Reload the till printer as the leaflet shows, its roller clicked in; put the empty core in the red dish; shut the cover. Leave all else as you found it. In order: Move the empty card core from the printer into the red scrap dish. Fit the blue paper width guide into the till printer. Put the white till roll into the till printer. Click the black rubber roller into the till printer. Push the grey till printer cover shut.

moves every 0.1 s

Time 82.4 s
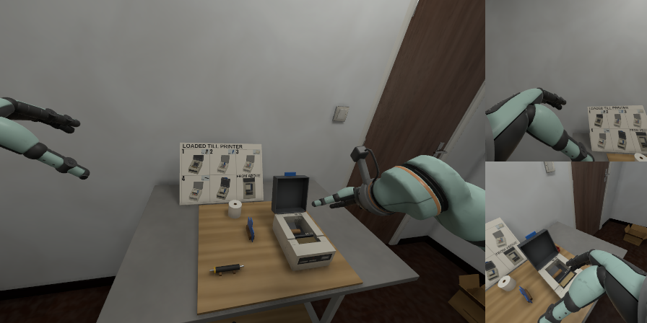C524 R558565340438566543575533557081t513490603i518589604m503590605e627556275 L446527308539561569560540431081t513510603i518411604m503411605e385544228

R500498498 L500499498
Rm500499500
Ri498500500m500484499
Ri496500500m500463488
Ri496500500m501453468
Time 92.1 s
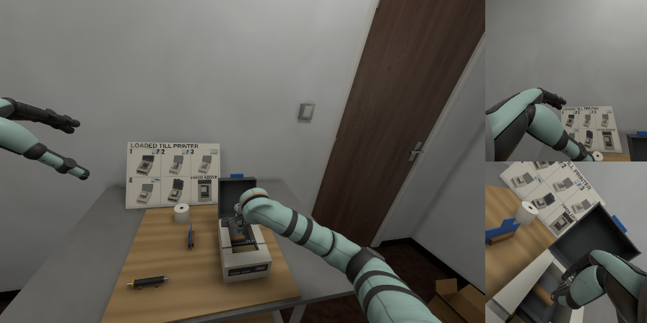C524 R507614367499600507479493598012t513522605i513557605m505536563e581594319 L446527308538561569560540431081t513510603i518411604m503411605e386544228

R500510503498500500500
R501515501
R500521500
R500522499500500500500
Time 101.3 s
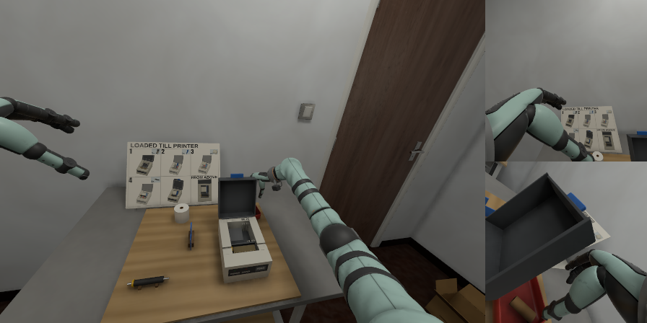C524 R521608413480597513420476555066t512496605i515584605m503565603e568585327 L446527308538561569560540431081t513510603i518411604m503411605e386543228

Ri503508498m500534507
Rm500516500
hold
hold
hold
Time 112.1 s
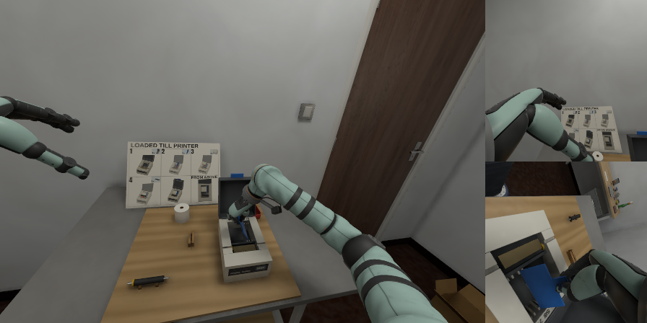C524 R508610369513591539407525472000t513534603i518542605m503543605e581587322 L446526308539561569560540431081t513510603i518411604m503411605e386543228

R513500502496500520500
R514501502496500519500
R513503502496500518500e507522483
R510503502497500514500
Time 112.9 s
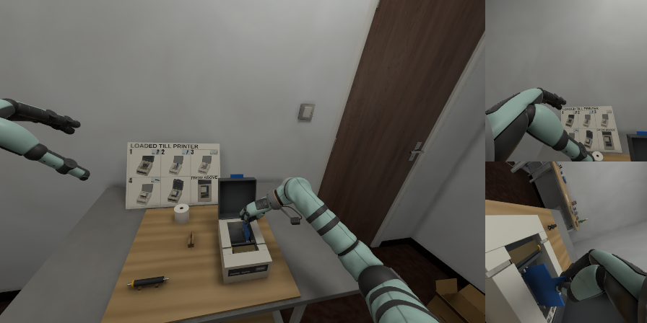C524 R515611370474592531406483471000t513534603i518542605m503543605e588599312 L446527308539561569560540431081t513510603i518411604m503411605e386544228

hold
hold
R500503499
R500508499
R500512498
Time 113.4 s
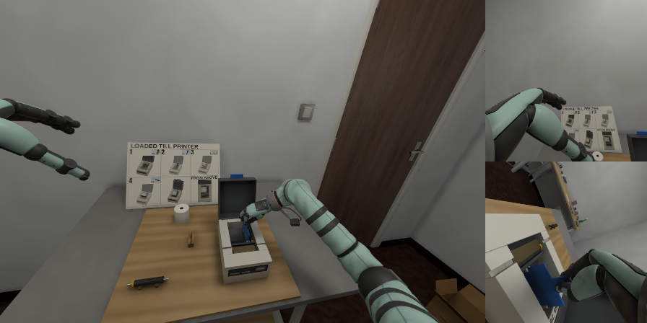C524 R515613370474592531406483471000t513534603i518542605m503543605e588600312 L446527308538561569560540431081t513510603i518411604m503411605e386544228

R500513498
R500510499
R499505499t507536476i497471481m502485490
Rt502514494i499489495m501494497
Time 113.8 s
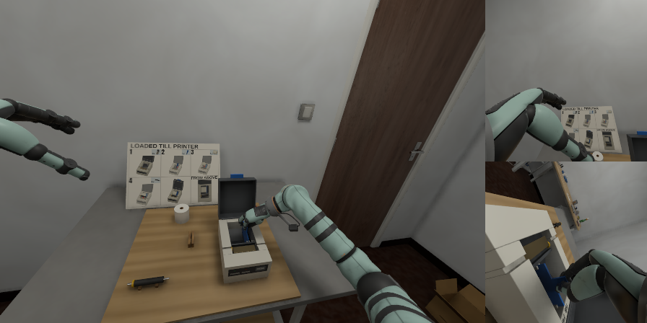C524 R514618370474591531406483471000t513534603i518542605m503543605e588602310 L446527308538561569560540431081t513510603i518411604m503411605e386544228

R500500499t500499500i500501500m500501500
R500500499
Rt500499500i499502500m500502500
Rt501499500i499502500m500502500
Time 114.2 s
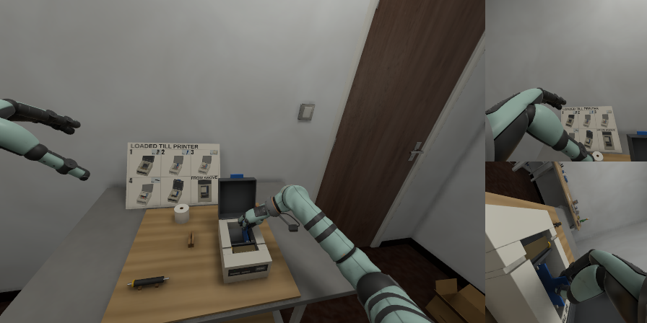C524 R514618370474592531406483471001t513531604i518545606m503545605e588603310 L446527308538561569560540431081t513510603i518411604m503411605e386544228

Rt501495500i500507500m500506500
Rt500493500i500509499m500508499
Rt500495501i500506500m500506500
Rt499498501i500503500
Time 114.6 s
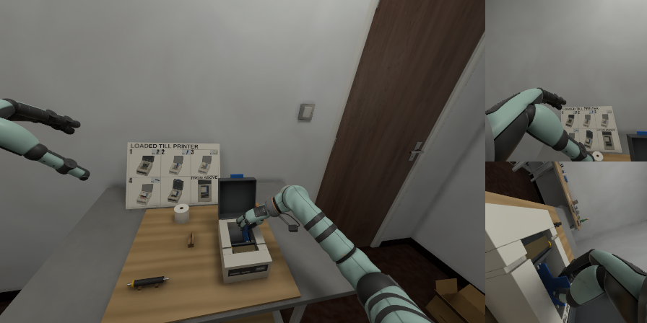C524 R514618370474592531406483472014t513526604i518552605m503552605e588603310 L446527308538561569560540431081t513510603i518411604m503411605e386544228

hold
Rt500501500
hold
hold
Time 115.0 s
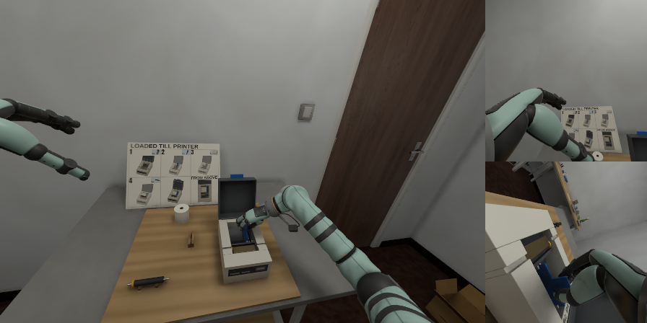C524 R514618370474592531406483472014t513526605i518553605m503553605e588603310 L446527308538561569560540431081t513510603i518411604m503411605e386544228

hold
hold
R500492499t500495500i500505500m500505500
R499485499t500489500i500511500m500511500
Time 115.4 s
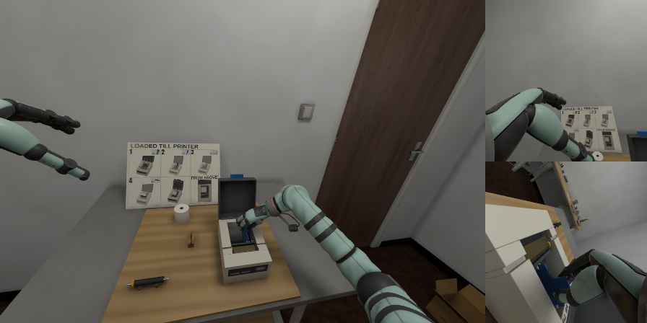C524 R514618370474592531406483472015t513526605i518553605m503553605e588602310 L446527308538561569560540431081t513510603i518411604m503411605e386544228

R494477499501502500500t500484500i500515500m500516500
R487473501503504499500t500482500i500517500m500517500
R473479504507507498500t500482500i500518500m500518500
R458486507510511497500t500485500i500514500m500514500e472503514
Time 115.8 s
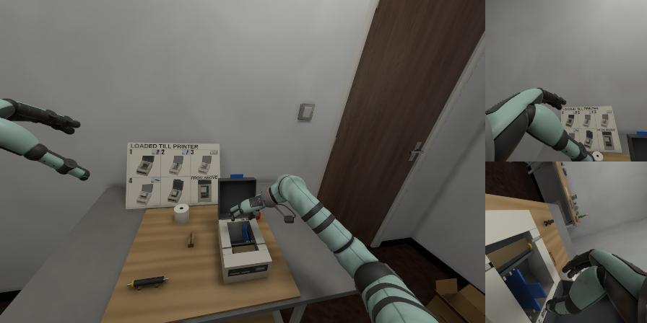C524 R508608372478590537404486477056t513505605i518574606m503574606e585598315 L446527308538561569560540431081t513510603i518411604m503411605e385544228

R448493509512514496500e461508514
R443497510514515496500e454509513
R441499510515515496500e448508511
R441499510515515496500e442508507
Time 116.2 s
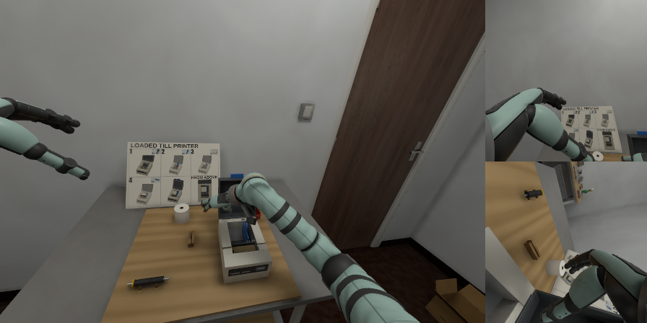C524 R485607377494582557400495496074t513496605i518582606m503582606e567601320 L446527308538561569560540431081t513510603i518411604m503411605e386543228

R442500510515515496500
R443505510515516496500
R447515509515516496500
R452524507515515496500
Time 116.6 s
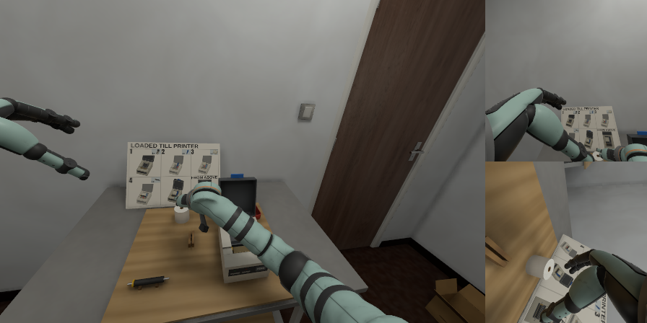C524 R464609383512570570401500517074t513496605i518582606m503582606e541602320 L446527308538561569560540431081t513510603i518411604m503411605e386543228

R457532506514515496500
R462535505513513496500
R472528503511509497500
R483518501508506498500
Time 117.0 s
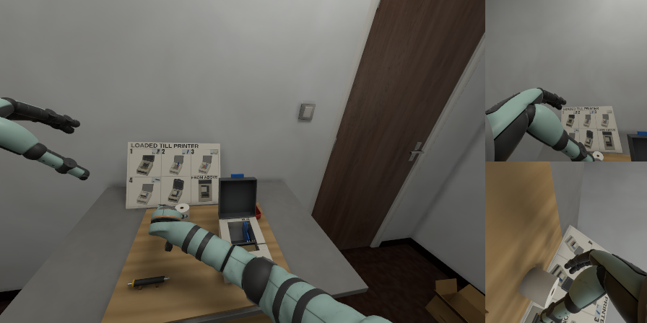C524 R446623387533553578408500538074t513496605i518582606m503582606e521601313 L446527308538561569560540431081t513510603i518411604m503411605e386543228

R493509500
hold
R501499499500500500500
hold
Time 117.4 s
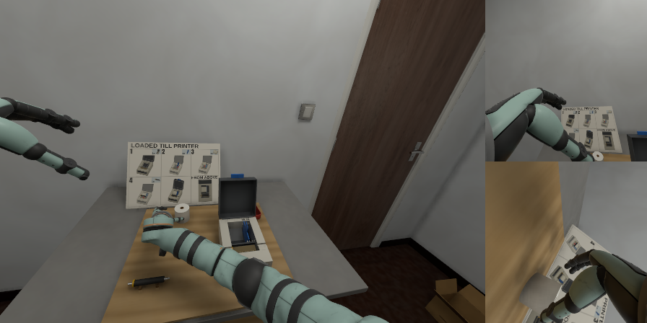C524 R444625387535550579409500541074t513496605i518582606m503582606e517600312 L446527308539561569560540431081t513510603i518411604m503411605e386543228

R501499499
hold
hold
R502498499
hold
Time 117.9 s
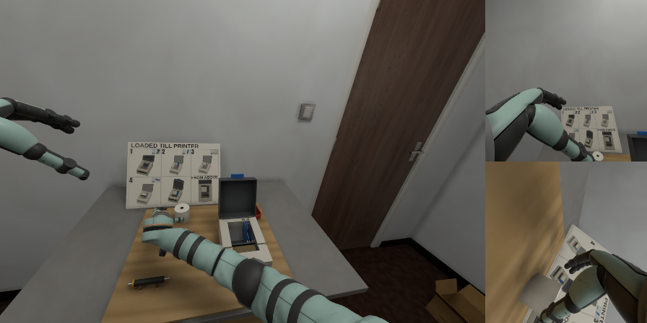C524 R444626387535550579409500541074t513496605i518582606m503582606e517600312 L446527308539561569560540431081t513510603i518411604m503411605e386543228

hold
hold
R505503506
R508508513
R510510517
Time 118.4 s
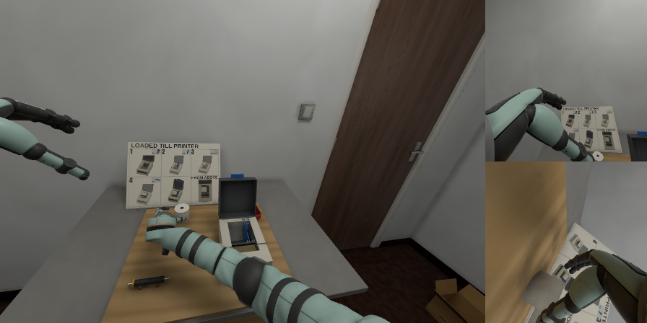C524 R446628390535550579409500541074t513496605i518582606m503582606e517600313 L446527308539561569560540431081t513510603i518411604m503411605e386543228

R511511519t500502500i500499500m500498500
R509509515m501500500
R506504508t500511501i500494501m501496500
R503500503t500502500i500497500m500497500
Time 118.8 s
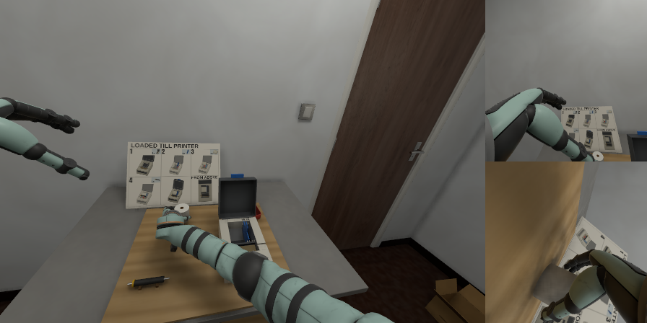C524 R449632397535550579409500541068t513500605i518580606m504581606e516597314 L446527308539561569560540431081t513510603i518411604m503411605e386543228

Rt500508501i500495501m500497500
Rt500497499i500502499m500499500
Rt500500499i500501500m500499500
Rt500508500i500495500m500496500
Rt500501500i500498500m500495500
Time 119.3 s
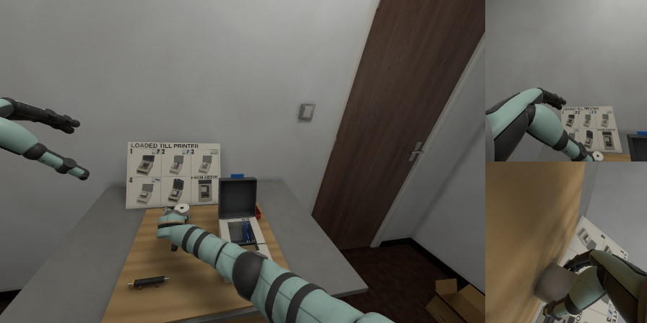C524 R449632397535550579409500541060t513504605i518577606m504577606e516597314 L446527308539561569560540431081t513510603i518411604m503411605e386543228

Rt500503500i500499499m500495500
Rt500496499i500499499m500495500
Rm500500499
Ri500495500m500501500
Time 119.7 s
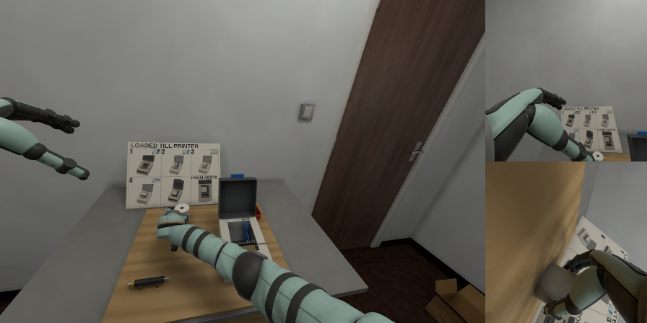C524 R449632397535550579409500541058t513503604i518574605m504573605e516597314 L446527308539561569560540431081t513510603i518411604m503411605e386543228

Ri500495500
Ri500495500m500501500
Rt500509501i500496500m500497500
Rt501520499i500490499m500493499
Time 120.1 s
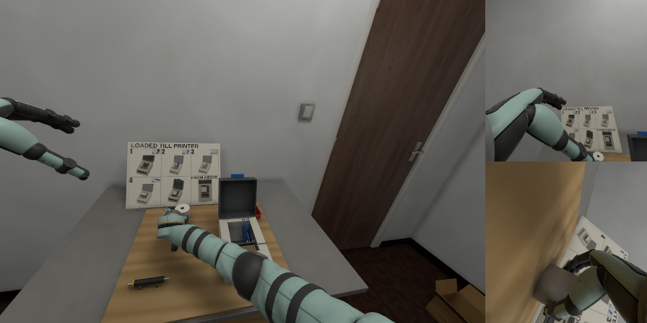C524 R449632397535550579409500541055t513504605i518570605m504573605e516597314 L446527308539561569560540431081t513510603i518411604m503411605e386543228

Rt502529497i499484498m500490499
Rt502528496i499482498
Rt502529495i499480497m500490498
hold
Rt502528495
hold
R501497498
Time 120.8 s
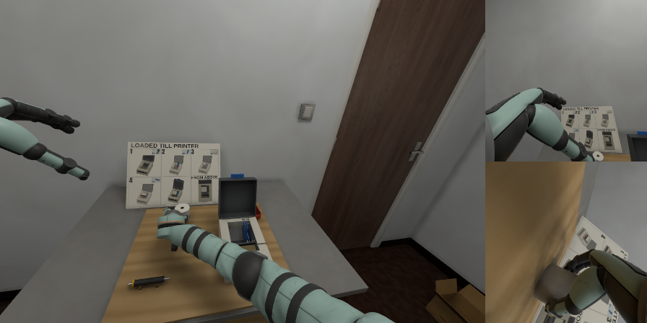C524 R449632397535550579409500541051t513507605i518570605m503571605e516597314 L446527308539561569560540431081t513510603i518411604m503411605e386543228

R501491498
R502483498
R504473497499501501500
R506466494497502504500
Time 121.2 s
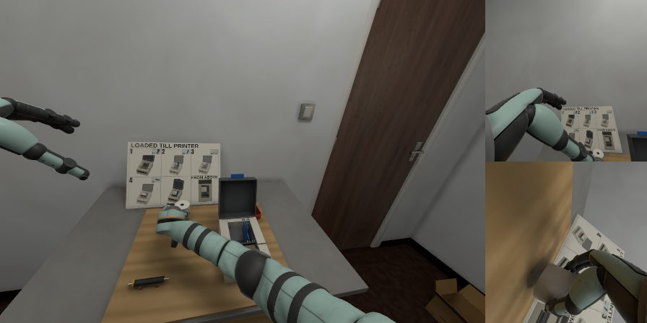C524 R449626396535551578409500541051t513507605i518570605m503571605e518597315 L446527308539561569560540431081t513510603i518411604m503411605e386543228

R514467488493505509500
R523473481488509515500e520514501
R530478476485512520500
R534482474483513522500
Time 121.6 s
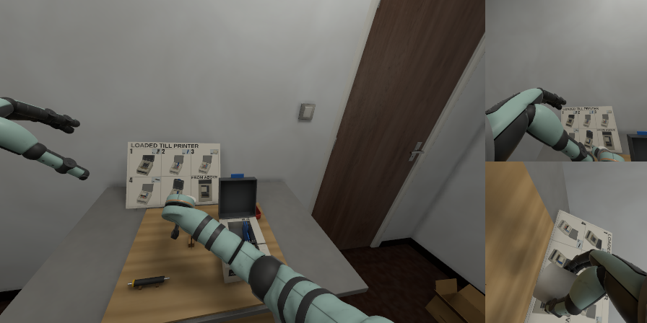C524 R458615389531570565416489552051t513507605i517570605m503571605e527603315 L446527308539561569560540431081t513510603i518411604m503411605e386543228

R536484473481514523500
R536485472481514523500
R536486472481514522500
R537487473481515522500t500528495e503517483
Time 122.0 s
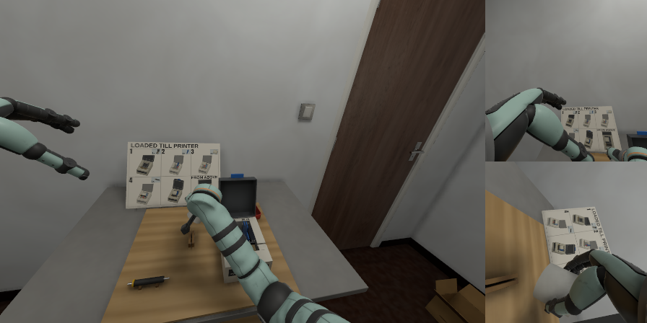C524 R473609376512592537434480572051t513507605i517570605m503571605e531615307 L446527308539561569560540431081t513510603i518411604m503411605e386543228

R539488476480515523500e508513488
R541489480480514523500e512510492
R543491488481514523500e516508496
R545492495481514522500e517505499
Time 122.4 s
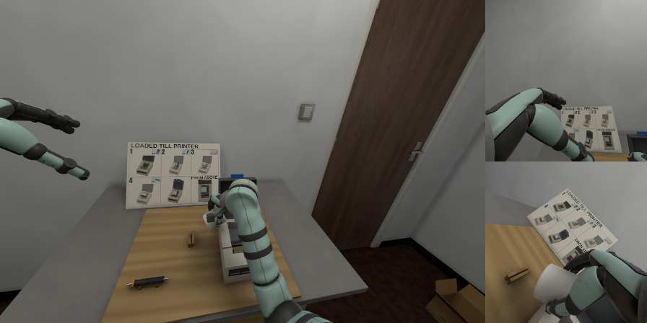C524 R489606367483598510457484589051t512507605i517570605m503571605e537620303 L446527308539561569560540431081t513510603i518411604m503411605e386544228

R545493500481513522500e512503500
R543495502483512520500
R533496501487510515500
R521497500491507510500
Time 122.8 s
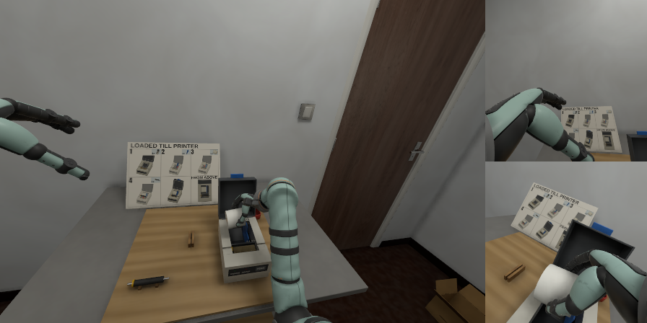C524 R506603367455589492476497597051t511507605i517570605m503571605e541621302 L446527308539561569560540431081t513510603i518411604m503411605e386544228

R510498500495503505500
R503498499
hold
hold
Rt503528495
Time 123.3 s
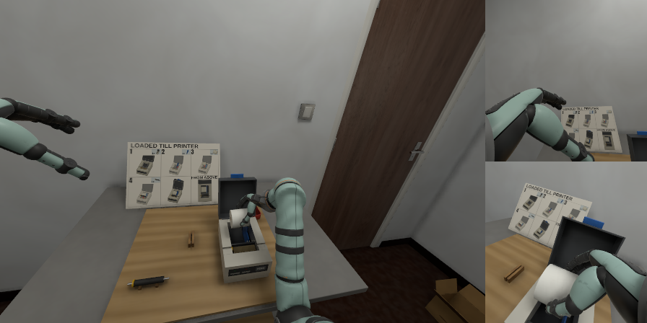C524 R508603367451587489479500598051t511507605i517570605m503571605e542621302 L446527308539561569560540431081t513510603i518411604m503411605e386544228

hold
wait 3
R499498499
hold
hold
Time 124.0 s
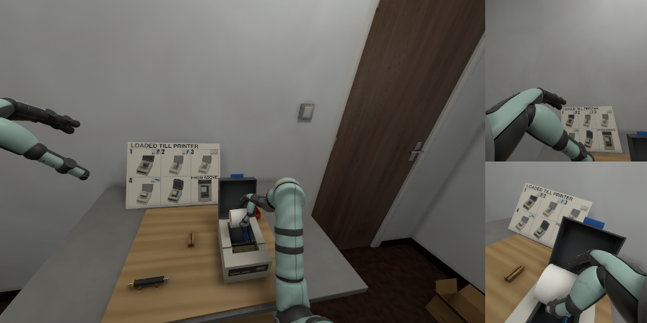C524 R508603368451587489479500598051t512507605i517570605m503571605e542621302 L446527308539561569560540431081t513510603i518411604m503411605e386544228

hold
R501503498500501501500
R501508498500502503500
R502512498t504528495m500491499
